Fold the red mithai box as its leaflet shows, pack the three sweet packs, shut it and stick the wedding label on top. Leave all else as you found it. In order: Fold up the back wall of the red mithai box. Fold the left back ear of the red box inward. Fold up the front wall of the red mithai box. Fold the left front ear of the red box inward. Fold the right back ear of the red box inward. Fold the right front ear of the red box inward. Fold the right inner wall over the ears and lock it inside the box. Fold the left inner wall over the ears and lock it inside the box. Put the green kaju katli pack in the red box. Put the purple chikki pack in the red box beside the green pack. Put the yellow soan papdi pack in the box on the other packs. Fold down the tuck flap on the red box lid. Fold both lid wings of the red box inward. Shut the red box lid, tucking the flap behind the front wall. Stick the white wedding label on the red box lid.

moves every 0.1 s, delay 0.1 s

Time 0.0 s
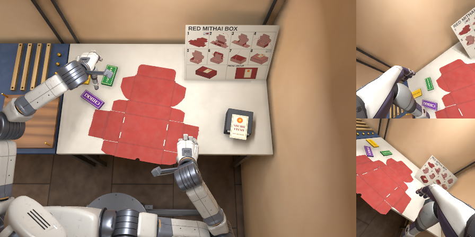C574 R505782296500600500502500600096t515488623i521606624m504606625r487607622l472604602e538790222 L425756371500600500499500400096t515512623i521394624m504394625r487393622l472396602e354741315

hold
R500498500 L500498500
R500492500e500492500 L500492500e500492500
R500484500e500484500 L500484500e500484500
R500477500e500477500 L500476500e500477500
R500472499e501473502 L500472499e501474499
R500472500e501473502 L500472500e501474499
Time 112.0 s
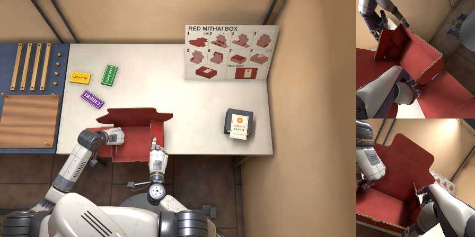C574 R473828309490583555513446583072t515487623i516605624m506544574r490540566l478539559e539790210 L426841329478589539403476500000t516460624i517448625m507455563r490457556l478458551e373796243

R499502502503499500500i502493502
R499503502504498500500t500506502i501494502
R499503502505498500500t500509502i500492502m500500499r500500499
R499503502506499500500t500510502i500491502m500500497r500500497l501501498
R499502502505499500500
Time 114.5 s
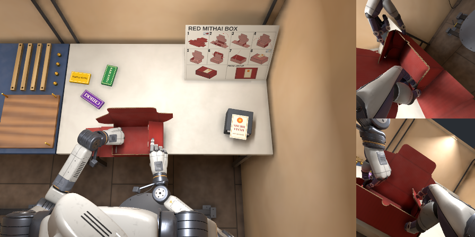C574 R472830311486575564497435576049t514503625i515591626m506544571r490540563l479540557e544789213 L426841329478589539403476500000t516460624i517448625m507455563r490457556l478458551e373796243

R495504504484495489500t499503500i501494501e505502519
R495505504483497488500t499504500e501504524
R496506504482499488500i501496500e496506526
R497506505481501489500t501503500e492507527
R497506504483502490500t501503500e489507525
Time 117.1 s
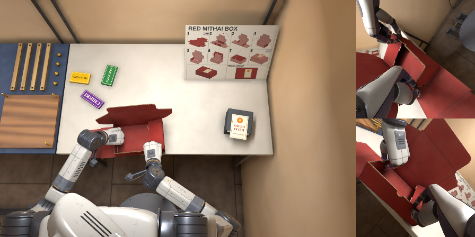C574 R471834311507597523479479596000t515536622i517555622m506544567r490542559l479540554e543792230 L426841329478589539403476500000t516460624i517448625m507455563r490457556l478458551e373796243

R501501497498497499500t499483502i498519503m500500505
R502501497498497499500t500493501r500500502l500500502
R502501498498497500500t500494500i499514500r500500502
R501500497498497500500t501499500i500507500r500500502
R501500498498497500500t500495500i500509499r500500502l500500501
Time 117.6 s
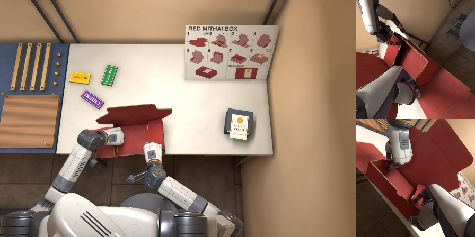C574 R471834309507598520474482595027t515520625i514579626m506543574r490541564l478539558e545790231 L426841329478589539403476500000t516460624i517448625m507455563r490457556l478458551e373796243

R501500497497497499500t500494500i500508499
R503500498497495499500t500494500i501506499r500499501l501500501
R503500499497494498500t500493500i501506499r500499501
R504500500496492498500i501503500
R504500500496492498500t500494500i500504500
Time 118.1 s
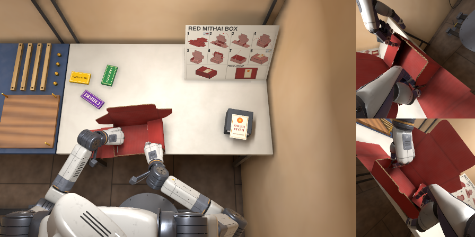C574 R472833307507598517467486594038t515513625i515589625m506543574r490540566l479539559e548789232 L426841329478589539403476500000t516460624i517448625m507455563r490457556l478458551e373796243

R504500500496492499500i500501500
R504500500496493499500t500495500i500503500
R504500500495493498500i500501500
R504500501495492498500t500495500i500502501
R504500501495491498500
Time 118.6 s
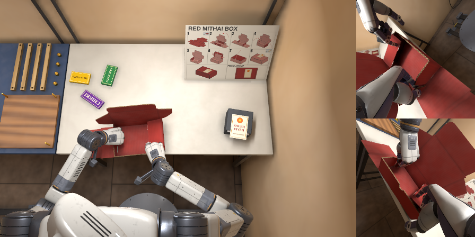C574 R474833306508599511454494589049t515505625i515595624m506543574r490540566l479539560e554785238 L426841329478589539403476500000t516460624i517448625m507455563r490457556l478458551e373796243

R505500502495490498500t500496500
R506500503495487497500
R507500505494484496500t500497500
R507500506494481496500
R507500507493481496500
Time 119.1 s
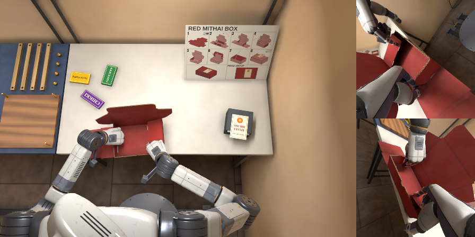C574 R476832307511599506439502579055t515501625i515597625m506543574r490540566l479539560e559780245 L426841329478589539403476500000t516460624i517448625m507455563r490457556l478458551e373796243

R507501508495480497500i500497500
R507502509496480498500t500501500i500496501
R506503509498479499500t500507501i500491502r500500499l500500499
R505504509499480499500t501517501i501480502m500500497r500500497l500500497
R504504509499481499500t501529499i501468499
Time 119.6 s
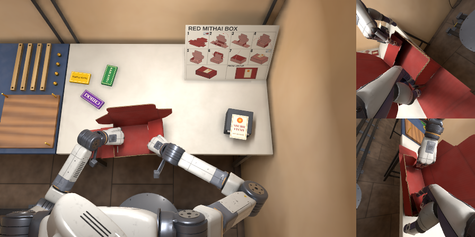C574 R479833311514599504414510551052t515503625i515594626m506543574r490540566l479539559e565771258 L426841329478589539403476500000t516460624i517448625m507455563r490457556l478458551e373796243

R504505509499482499500t502533496i503463496m500500497r500500497l501500497
R503506508500485499500t502530492i503464491m500500497r500500497l501501498
R502507506500488498500t498491499i499502499m500500503r500500502l500500502
R501509507500491498500t495482499i499513499r500501503l500499504
R499510507500492497500t494488499i499510500
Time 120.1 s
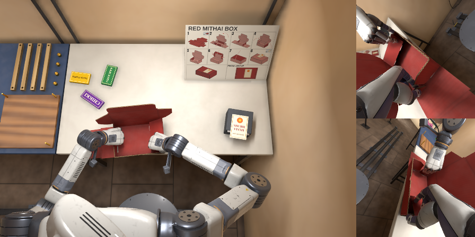C574 R480833313512599508404510527025t519519625i515573625m507543572r490540563l479540557e566767264 L426841329478589539403476500000t516460624i517448625m507455563r490457556l478458551e373796243

R499509507500492498500t497490499i500512500r500500502
R498507506500492498500t500502500i500502500
R498506506500492498500t502509500i501493500r500499500l500500499
R498506506501492498500t502520499i502481499m500500497r500500497l500500498
R498507507501492497500t502530495i502469496l501500497
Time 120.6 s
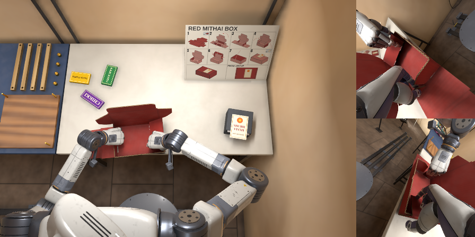C574 R479835316513599511402511515040t515510624i515585625m506543574r490540566l479539560e564767267 L426841329478589539403476500000t516460624i517448625m507455563r490457556l478458551e373796243

R500507507501492497500t503540488i504458488m500500497r500500497
R500508507500493495500t503542486i505457486m500500497r500500497l501501497
R501510507500495493500t503545485i507459485m500500497r500500497
R501511506499497488500m500500497r500500497l500500498
R502513505499499484500m500500497r500500497l500500498
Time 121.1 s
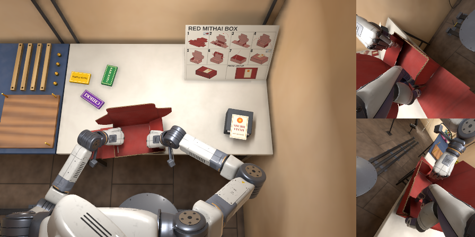C574 R478835318514598514401514503030t519515625i514576625m507544569r490540561l479540555e562766271 L426841329478589539403476499000t516460624i517448625m507455563r490457556l478458551e373796243

R504514503499500481500t499545484m500500497l500500498
R507515503500501479500e480504518
R509516503499501477500m500500497r499501498l500501498
R510516503499501477500
R511516503499501479500i505460489m500501498
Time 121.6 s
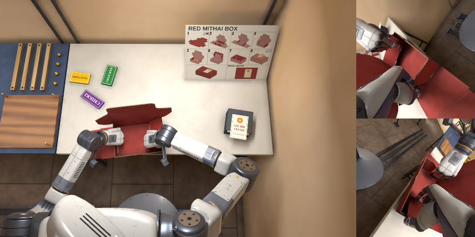C574 R477835318529594515404529501033t522513625i515578622m507544565r490540558l479540553e557766277 L426841329478589539403476499000t516460624i517448625m507455563r490457556l478458551e373796243

R513516503r500502499l500501499
R515516503498502485500
R516515504
R516515504
R516515504
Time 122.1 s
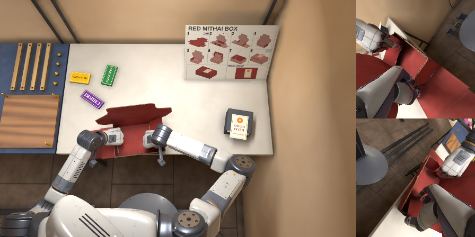C574 R478834318536592514407537500033t520516625i514581621m507545563r490542556l478541551e555766279 L426841329478589540403476500000t516460624i517448625m507455563r490457556l478458551e373796243

R515515504
hold
hold
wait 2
R513515505500503489500t499538486i506458493
R512514505500503492500t498522494i505469499m500499504r500500503l501499502
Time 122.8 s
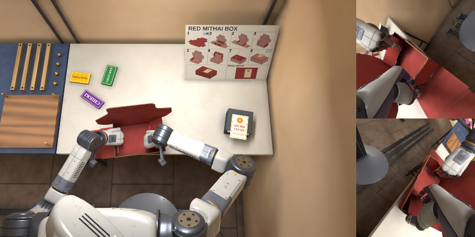C574 R479834318537592514407537500031t520519625i513585621m507545563r490542556l478541551e556766279 L426841329478589539403476500000t516460624i517448625m507455563r490457556l478458551e373796243

R510513504499504495500t497503499i502487504m500499509r500499504l501498506
R507511504499504497500t498494500i502496504m500500508r500498506l500499505
R507510504500504498500t497495499m500500506r500499503l500499503
R506509505500504500500i502498502m500500504r500500502l500500502
R505507505500504503500i501498501r500500502
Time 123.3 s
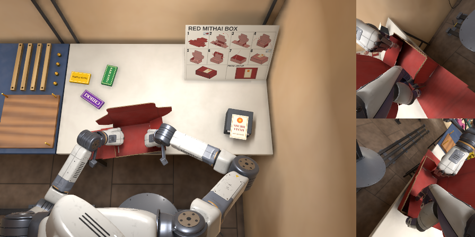C574 R479833319532594513405532503034t516514625i515581625m507544572r490541562l478540556e558766277 L426841328478589539403476500000t516460624i517448625m507455563r490457556l478458551e373796243

R504505505500503505500l500500502
R502504504501503506500t500501500r500500502
R500502504501503506500i499498500r500500502l500500502
R499500505501506507500l501500501
R499499505501509508500i499498500l501500501
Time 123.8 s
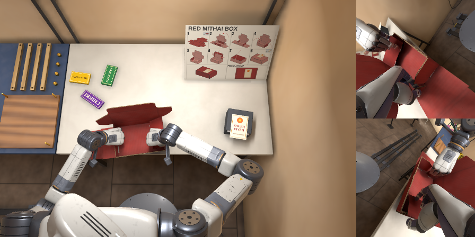C574 R479834319522597512402521507034t515513624i516581626m507543574r490541564l478539559e561765273 L426841329478589539403476500000t516460624i517448625m507455563r490457556l478458551e373796243

R501499505500514509500r500499501
R502499505500517509500 Lt501462477i508538474
R503500505500519509500
R503500505500519509500
R503500506500518510500
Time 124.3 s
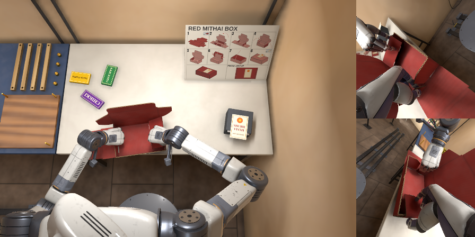C574 R479833321510599510405507529033t515513624i515579626m507543574r490540566l479539560e564767267 L426841329478589539403476500000t516460624i517448625m507455563r490457556l478458551e373796243

R502500505500518509500t501498500i500503499
R502501503500515507500t501497500
R502501501499511505500t501494500i500506499
R502502500499508504500i500506500
R502502499499507503500t500495500i500508500
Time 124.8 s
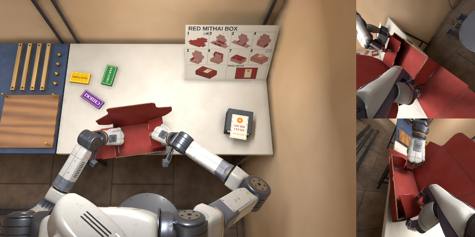C574 R480833322498600508416494554040t515509624i515584625m507543574r490540566l479539560e566769258 L426841329478589539403476500000t516460624i517448625m507455563r490457556l478458551e373796243

R502502498498506503500i500507500
R503502497498506503500t500496500i500507500
R502502497499506503500i500506500
R502502497499507503500t500495500i500506500
R501502497499507503500i500505500
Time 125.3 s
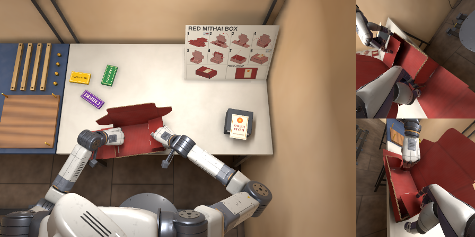C574 R481833321494600506423491563051t515503624i515595625m507543574r490540566l479539560e567771253 L426841329478589539403476500000t516460624i517448625m507455563r490457556l478458551e373796243

R501502497499508503500t499494500i500506500
R500503496500509503500t500496500
R500503496500509504500t500495500i500503500
R499503496500510504500
R498503496500512504500
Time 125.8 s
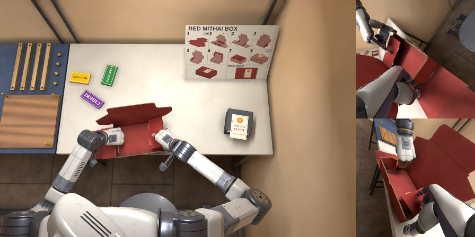C574 R481834319490599507432488572062t515497624i515602625m507543574r490540566l479539560e566773248 L426841329478589539403476500000t516460624i517448625m507455563r490457556l478458551e373796243

R496503496501515505500i500498500
R494503495501517505500t500501500i500496501
R494503496501517505500
R494503497502515504500t500506501i500493502m500500499r500500499l500500499
R497502500502509503500t500512502i500488503m500500497r500500498l500500498
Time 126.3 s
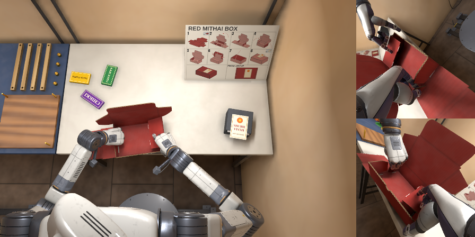C574 R479834316483598511453482586062t515496624i515601625m507543574r490540566l479539560e559781235 L426841329478589539403476500000t516460624i517448625m507455563r490457556l478458551e373796243

R498502502t500512501i500487502r500500497l500500497
R500502504501499501500t500514500i500484502m500500497r500500497
R500502504502498501500t500506500i500490501m500500497r500500497l501501497
R501503504502498501500t500508499i500488500m500500497r500500497
R500502504502498500500t500509499i500488500m500500497r500500497l501501498
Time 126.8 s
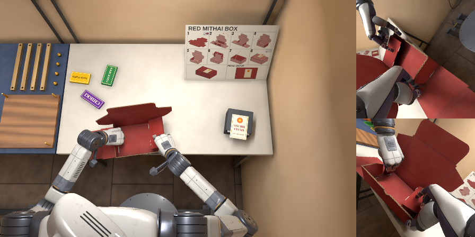C574 R478834317481597516459477588043t516509626i515590627m507544570r490540562l479540556e556784230 L426841329478589539403476500000t516460624i517448625m507455563r490457556l478458551e373796243

R500502505501498500500t500511499i501488499m500500497r500500497l500500498
R500502505501498500500t500513499i501488499m500500497l500500498
R499502505501498501500t501514499i501489499m500500497r500501498l500500498
Rt501516498i500488498m500500497r500501498l500501498
Rt502517498i500489498m500501498
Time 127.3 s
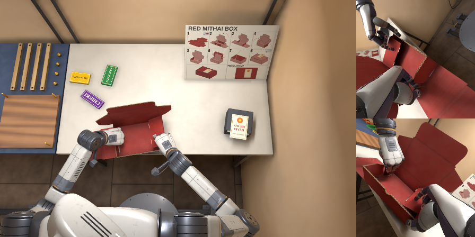C574 R478835318479596518457474586036t514511625i517580627m507544565r491540558l479540553e557783231 L426841329478589539403476500000t516460624i517448625m507455563r490457556l478458551e373796243

Rt502514498i499492498m500501498r499501499
R499501503500500500500t502509499i499497499m500501499l500501499
Rt502506500i499500500m500500501r499502500
Rt502503500i499502500m500500502r500501501l500500501
R500501502499499500500m500500503
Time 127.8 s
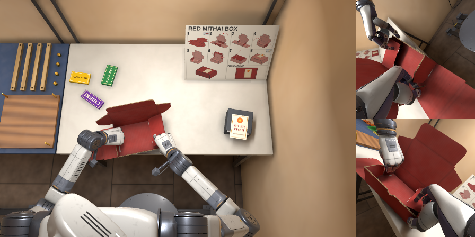C574 R478835318479596519456473586028t513517624i516575625m507545563r490542557l478542551e557783231 L426841329478589539403476500000t516460624i517448625m507455563r490457556l478458551e373796243

R500501502499498501500t502501500i500503500m500499505r500499504l501498503
R501502502498497502500t501496500i500505500m500500506l501498506
R502502503498496503500t501495500i500505500m500500506r500499507l500499503
R503502503498495504500t500492500i499507500m500500506r500499505l500500502
R504502502498495504500t500495500i499507500r500499504l500500502
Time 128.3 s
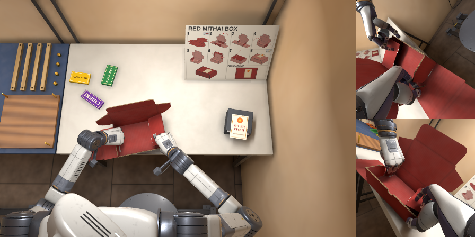C574 R478835318476596516454474585033t515514624i516580625m507544570r490541562l479540556e560781234 L426841329478589539403476500000t516460624i517448625m507455563r490457556l478458551e373796243

R504502502497495504500t500494500i499508500r500500502
R504502504497495505500i500507500
R503503506497495506500t500495500i500507500l500500501
R503503506498495506500i500505500
R503504506498496505500t500497500i500504500
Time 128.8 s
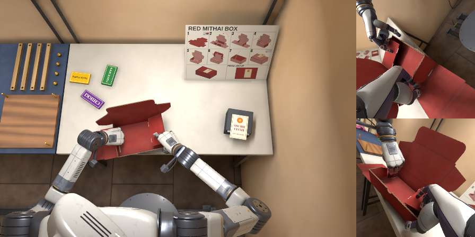C574 R479836320466594510449473581048t515505625i515592625m507544574r490540566l478540558e568773244 L426841329478589539403476500000t516460624i517448625m507455563r490457556l478458551e373796243

R503505505499498504500i500501500l501500501
R501506504499499502500
R501507503i500498500
R502507502i500497500m499500502
Ri500497500
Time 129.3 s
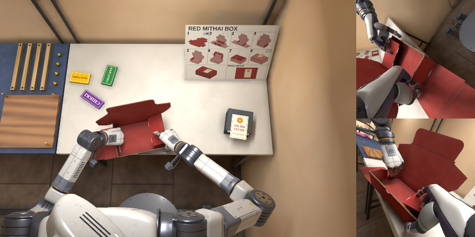C574 R479836321462592508447471580051t515503625i515594625m507544572r490540566l479540559e569770248 L426841329478589539403476500000t516460624i517448625m507455563r490457556l478458551e373796243

R502507502499500500500i500497500m499500503
Ri500497500
Rm500500504
hold
R502507502501500501500i500497501m500500505
R502507501504500502500
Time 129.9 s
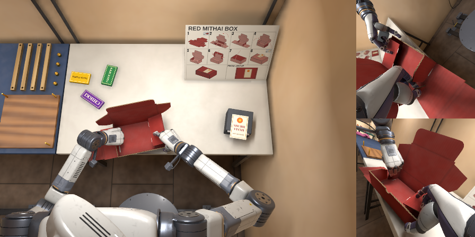C574 R479836321462592510447469579049t515503625i515591625m506543572r490540566l479540559e569771247 L426841329478589539403476500000t516460624i517448625m507455563r490457556l478458551e373796243

R502507501508500502500m500501505
R502508502510499502500m500501506
R502508502511499503500i500501500
R502508502512500503500
R502508502512500503500
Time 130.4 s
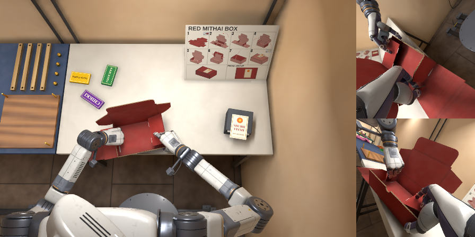C574 R479836321458587526448454572049t515503624i515590626m507543573r490540566l479540559e567774240 L426841329478589539403476500000t516460624i517448625m507455563r490457556l478458551e373796243

R501508502512500503500m499500505
R501508503510500503500m499500505
R501508503508500502500t498503500
hold
Rt497505500m500499504
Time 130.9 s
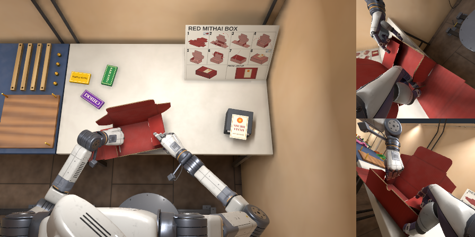C574 R479836322456581539450441564052t517500624i515590626m506544575r490540566l479540559e564777235 L426841328478589539403476500000t516460624i517448625m507455563r490457556l478458551e373796243

Rt496506500
Rm500498503
Rt495507500
Rm500498502
Rt494508501
R501507503
R501505503t496506501
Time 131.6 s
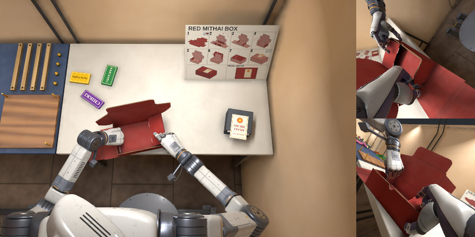C574 R479836322455580539450441564049t515503624i515590626m506543574r490540566l479540559e564777235 L426841329478589539403476500000t516460624i517448625m507455563r490457556l478458551e373796243

Rm501498502
R501504503 Lt500461477
hold
Rt497504499m500499501
R501504502500500501500
hold
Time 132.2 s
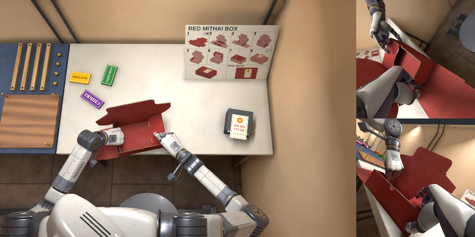C574 R479836322455581539450441564048t514504625i515590626m507542575r490540566l479540559e564777235 L426841328478589539403476500000t515460624i517448625m507455563r490457556l478458551e373796243

Rm500500501
Rt498504500
R501505502
R501507503m500499500
R501508503
R501510502m499499501
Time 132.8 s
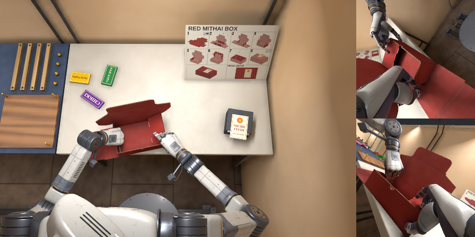C574 R479836322455580539451441564048t514504624i515590626m507543574r490540566l479540559e564777235 L426841328478589539403476500000t515460624i517448625m507455563r490457556l478458551e373796243

R502512502
R502514502t499504501
R502514502t499503501
R502515502
hold
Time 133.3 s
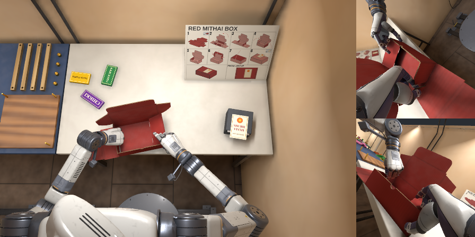C574 R479837322455580540450441563049t515504624i515590626m506544573r490540566l479540559e564777235 L426841328478589539403476500000t515460624i517448625m507455563r490457556l478458551e373796243

Rt498503500m501498503
hold
Rm501497503
Rm500497503
hold
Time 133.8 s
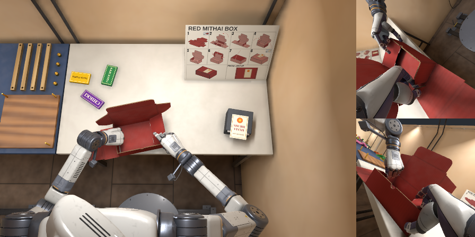C574 R479837322455580540450441563049t515504624i515590626m507544573r490540566l479540559e564778235 L426841328478589539403476500000t515460624i517448625m507455563r490457556l478458551e373796243

R501513502498502501500m500497503
R501513503497505502500m500496503
R499513503495510504500t498502500
R498513503494513506500m500497504r500499501
R498513503492516507500
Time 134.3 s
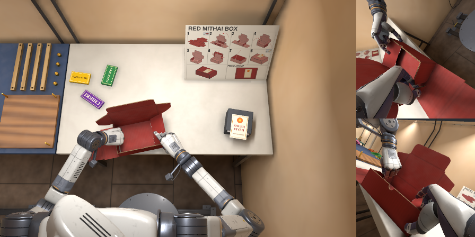C574 R479837323457580541459442571050t513502624i515590626m506542573r490540565l479540559e558782228 L426841328478589539403476500000t515460624i517448625m507455563r490457556l478458551e373796243

R497513502491517506500t501504500
R497514502490517505500t503506501
R497514501490516504500m499499504
R498514501490515502500t504506501
R498515501490515500500t504507501
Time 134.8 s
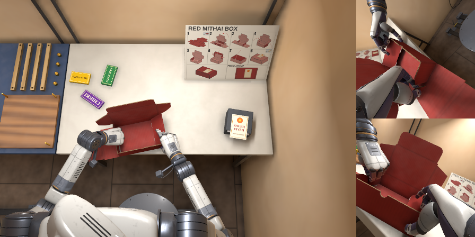C574 R479837324463583541482450585050t513501624i515590626m506541573r490541565l479540559e535792212 L426841328478589539403476499000t515460624i517448625m507455563r490457556l478458551e373796243

R498516501491514498500t504507501
R499516500491514498500m500500504
R499516500492513498500t505507501m500501504
R499516500493511498500
R499516499495507499500t506508500m499501505r501498502l500499500
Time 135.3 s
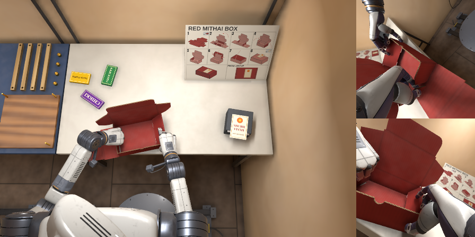C574 R480837325476589538497461592049t513502624i516590626m507541573r490541565l479540560e509795205 L426841328478589539403476499000t515460624i517448625m507455563r490457556l478458551e373796243

Rt503510501i500494500m500502501r501499500
Rt502518500i500484500m500501499r500500498l500500497
Rt502525499i500478499m500500497l501500497
Rt503520500i500485499m500500497r500501498
Rt503513501i499500500m500500497r500501498l501501497
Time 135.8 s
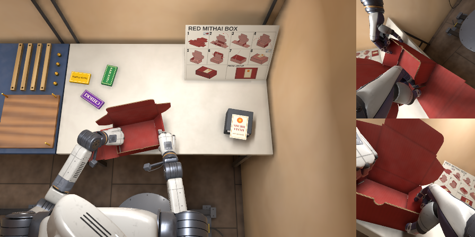C574 R479838325477590536499462593040t512503624i517574626m506543571r489543564l479539557e506795205 L426841328478589539403476499000t515460624i517448625m507455563r490457556l478458551e373796243

Rt503510501i499509501m500500497r500501498
Rt503506501i499513501m500500497r500501498 L499508499499500500500
Rt503504501i499512500m500500497r500499499l500500498 L499508499502501500500
Rt503503500i499509499l500501498 L499508498506502499500e498501485
Rt503502500i499507499m501499500r500497500l500501500 L500508497511503498500
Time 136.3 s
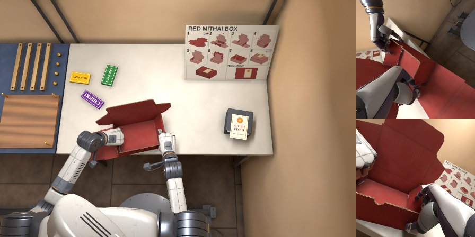C574 R479838325477590536499463593048t512502624i516584626m506545567r489546561l479540554e506795205 L426841328479588542403477499000t515460624i517448625m507455563r490457556l478458551e373796242

Rt503504501i499504500r501497501l500500501 L500509497515503497500
Rt503504501i499503500m500499502r501496501 L499509497517503497500
Rt503503501m500499502l500499502 L499508497517503498500
Rt502506501i499499500m500499502 L499508497516503498500
Rt502509501i499497500 L500508498515503498500
